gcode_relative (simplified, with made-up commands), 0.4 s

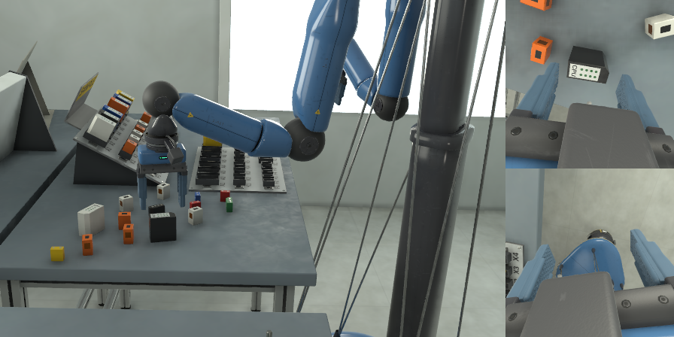R 363 -383 143, 17 -10 -98, -57 -82 -2, 94. L 333 466 83, 1 0 -100, -67 -74 0, 72. Base. Camera -440 1363 588, 49 -80 -34, -85 -53 4

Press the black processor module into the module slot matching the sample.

T2 G91 G1 X-1.2 Y1.4 Z-1.8 A-0.2 B0.0 C-0.1 S71.9
